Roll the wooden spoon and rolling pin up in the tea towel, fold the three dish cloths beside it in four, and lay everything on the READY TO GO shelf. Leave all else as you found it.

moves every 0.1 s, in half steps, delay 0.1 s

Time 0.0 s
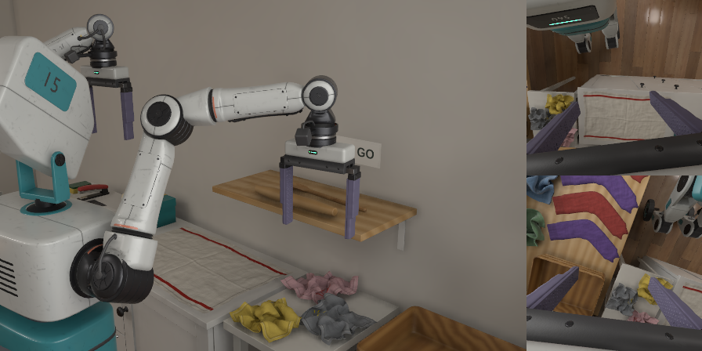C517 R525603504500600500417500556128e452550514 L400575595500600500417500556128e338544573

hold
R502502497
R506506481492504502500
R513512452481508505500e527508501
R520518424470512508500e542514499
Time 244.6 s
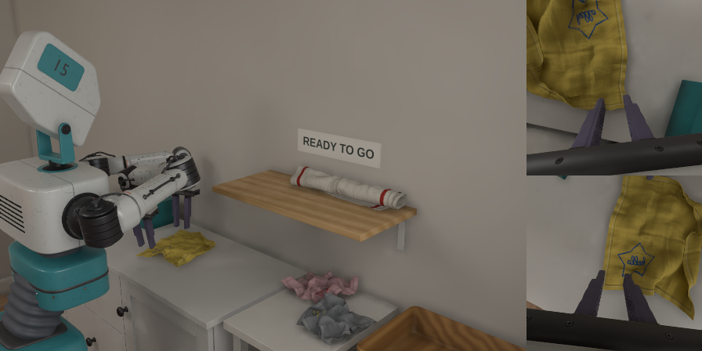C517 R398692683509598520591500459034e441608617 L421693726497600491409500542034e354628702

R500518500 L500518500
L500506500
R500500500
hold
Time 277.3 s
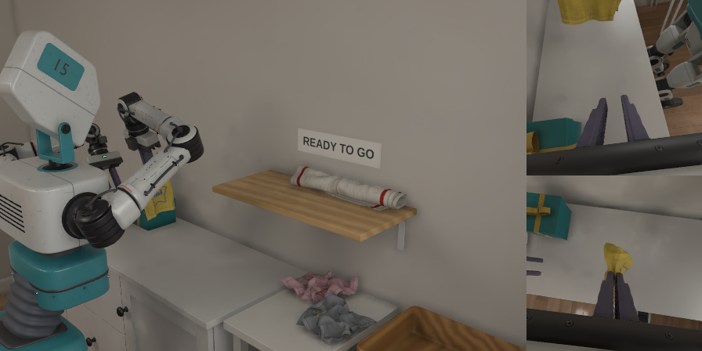C517 R409628676515596526571508430004e447583604 L368660714541582460430500429026e278619702

R521420496505500499500
R526418494506500497500
R532412493505500496500e484448468
R537410491505502496500e480446466
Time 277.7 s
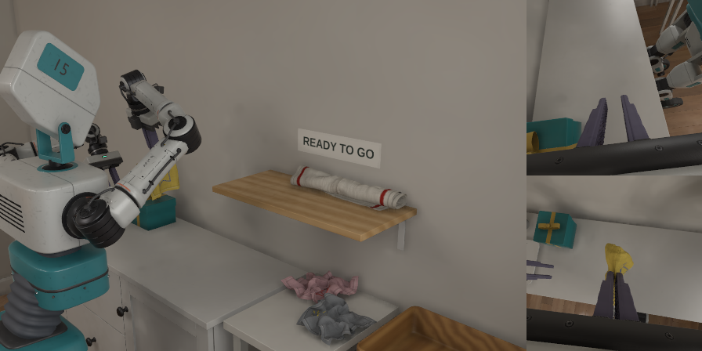C517 R415610675516594530571510430004e446576599 L368660714541582460430500429026e278619702

R543412490506502494500e483452465
R548420488505500496500e485458466
R554430487505500496500
R555442485505500496500
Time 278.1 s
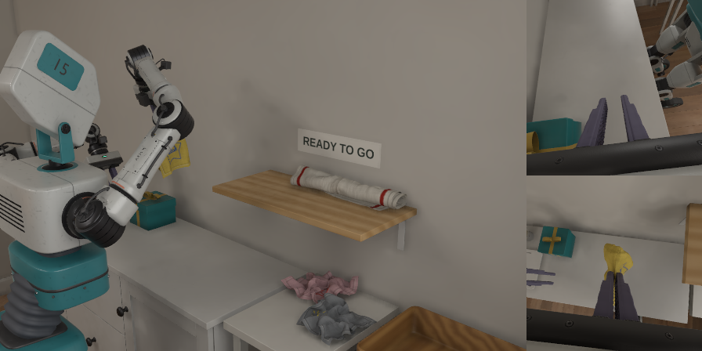C517 R424591672519592533571511430004e442565592 L368660714541582460430500429026e278618702

R557460484503502495500e503482470
R559476481501502494500e507484467
R564486477499500495500e516494472
R571492476497500494500e521502480
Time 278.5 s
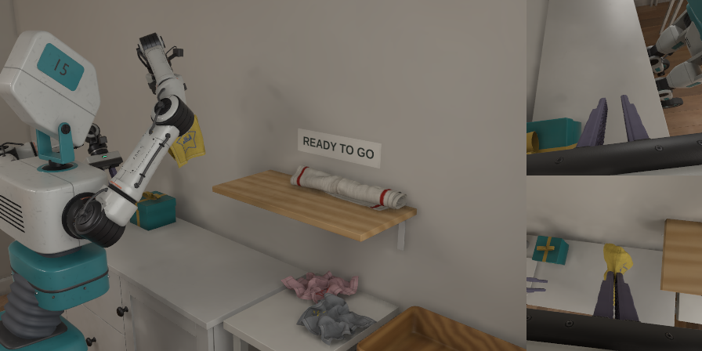C517 R437583668523591535571509430004e443561585 L368660714541582460430500429026e278619702

R579494474494500494500e524504482
R583496471494500494500e524504479
R586496466494500494500e518498469
R586494462494500494500e517498466
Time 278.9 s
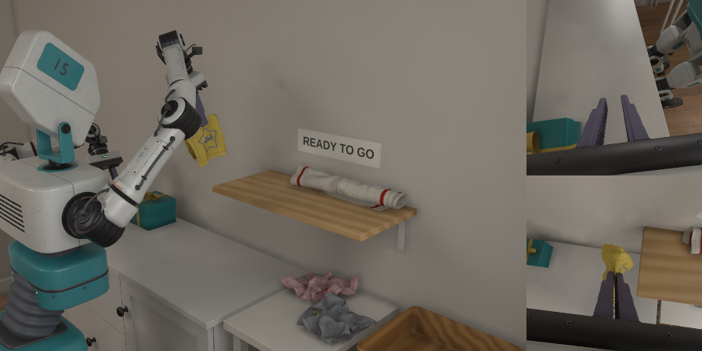C517 R454582662526591531571503430004e448562581 L368660714541582460430500429026e278618702

R583494460497502494500e521502468
R580498456495502493500
R575498453494500494500
R570498450494500494500
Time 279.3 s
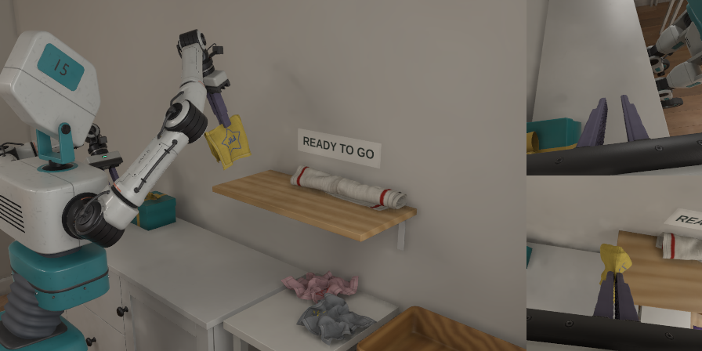C517 R472581653530591527571498429004e452562573 L368660714541582460430500429026e278619702

R567500446493500492500e514498460
R564500444493500492500e510494458
R562500443492500493500e513500461
R565502443492500493500
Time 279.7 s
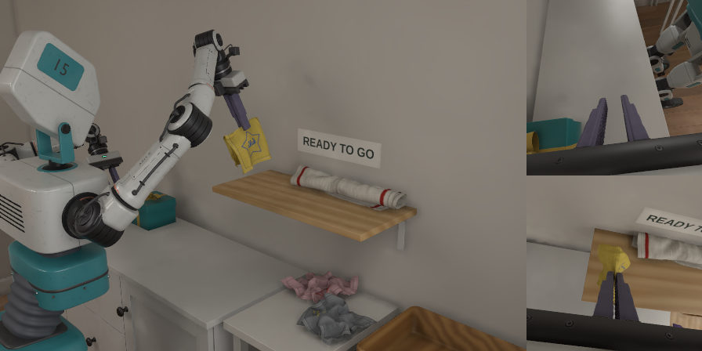C517 R487581641535591523571491430004e456562565 L368660714541582460430500429026e278619702

R565502443493500492500
R565500443492500491500
R563500442491500492500
R564502440492502493500
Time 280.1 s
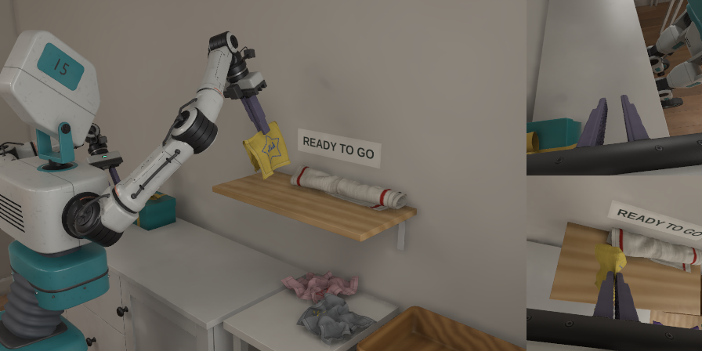C517 R501581628540590518570483431004e459564558 L368660714541582460430500429026e278618702

R564504440493502492500
R564504440493500492500
R564502440493500492500
R564502440492500493500
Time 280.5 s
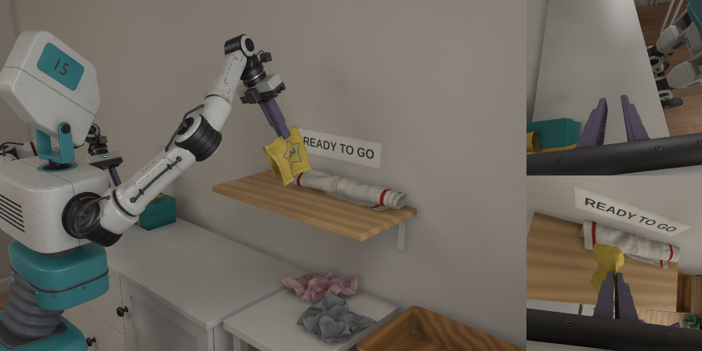C517 R515582615545588513569475432004e462567551 L368660714541582460430500429026e278618702

R563502442491500492500
R561502441492500491500
R562504439492502491500
R563504437491502492500
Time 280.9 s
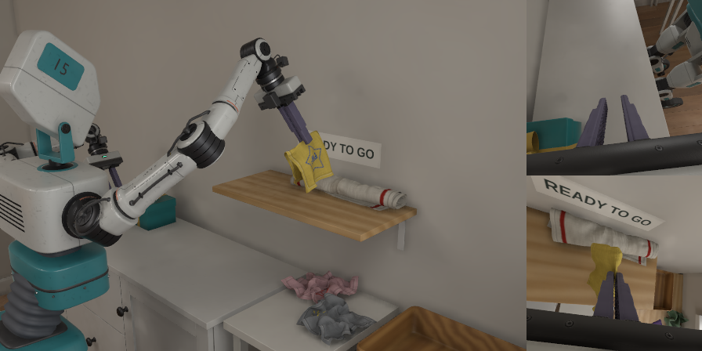C517 R529583602550586508567467434004e464570546 L368660714541582460430500429026e278618702

R562504439491502492500
R561504441491500492500e502504485
R561506438491500492500e501504487
R561504438490502490500
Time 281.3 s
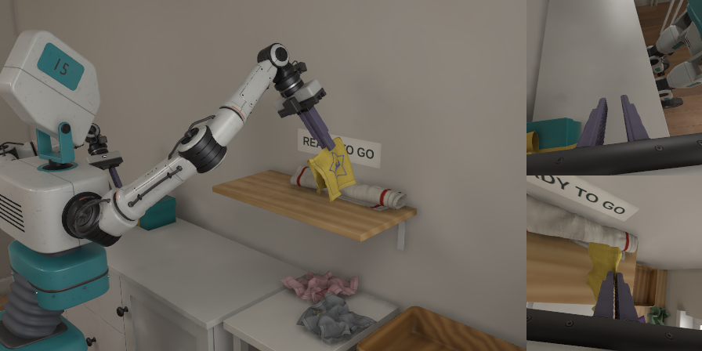C517 R542584588554584501565459436004e465571542 L368660714541582460430500429026e278618702

R561506441490502490500
R561506442491500492500
R556506447492500493500
R547506453492502493500
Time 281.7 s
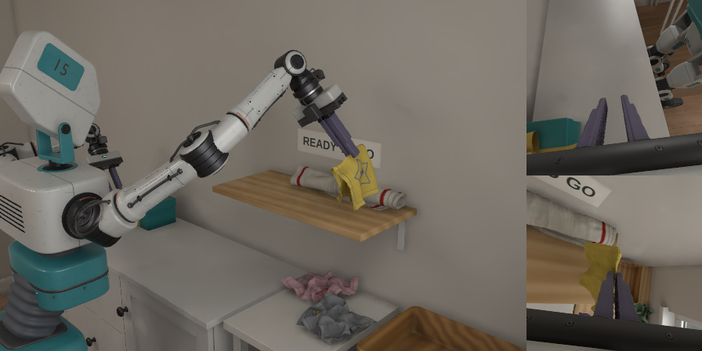C517 R556585575559581495562451439004e466573541 L368660714541582460430500429026e278619702

R536504465494502494500
R525502477496500495500
R511500488
hold
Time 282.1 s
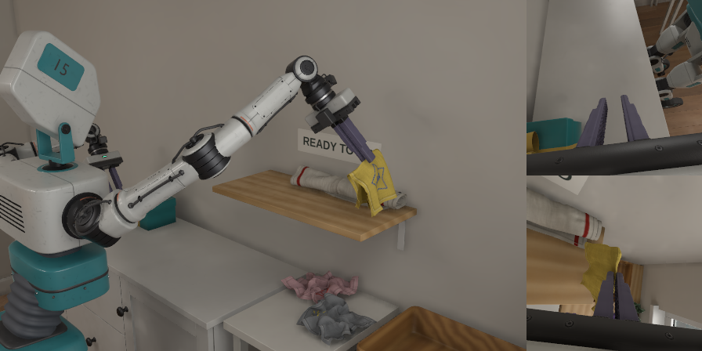C517 R562586568561579492560447440004e467575541 L368660714541582460430500429026e278619702

hold
hold
hold
hold
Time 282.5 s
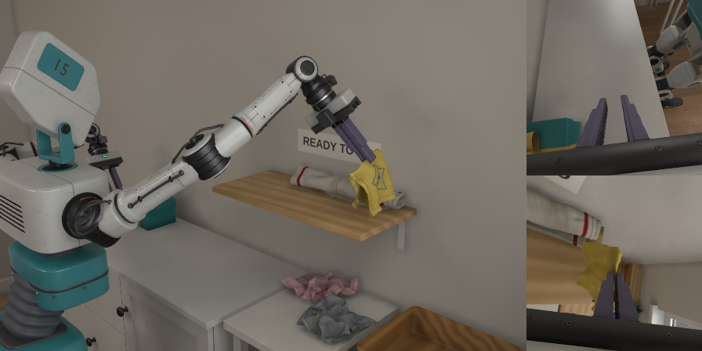C517 R563586567562578492560447440004e467575541 L368660714541582460430500429026e278619702

hold
hold
R496504502498500499500
R492508507
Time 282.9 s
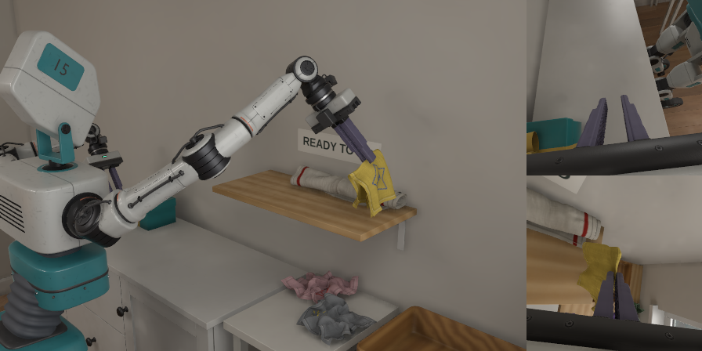C517 R562586568562578492560447440004e467575541 L368660714541582460430500429026e278619702

R487514511497502501500
R482518515496502500500
R479524520494502499500
R476526521494502499500
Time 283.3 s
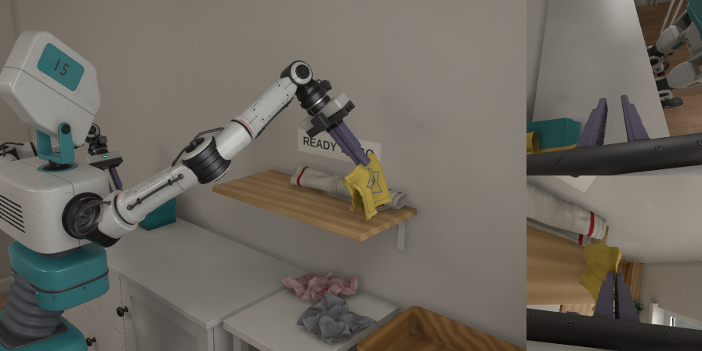C517 R559589570562578489559444441004e468576538 L368660714541582460430500429026e278619702

R475528523494502499500
R476528521494502499500
R476530521493502500500
R476532521493504500500
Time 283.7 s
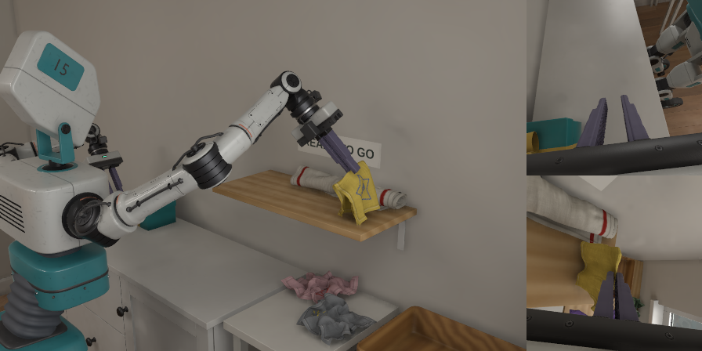C517 R554596575563576484557441443004e468578535 L368660714541582460430500429026e278619702

R478532522494504499500
R479530520494502499500
R479530520494502499500
R479532520494504499500
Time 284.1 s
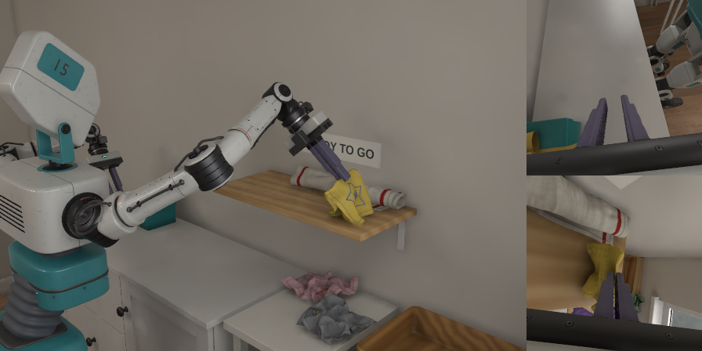C517 R549602580563574479555437445004e469580535 L368660714541582460430500429026e278619702

R479532520494504499500
R479532520492502498500
R479532520492502498500
R481532521492502498500
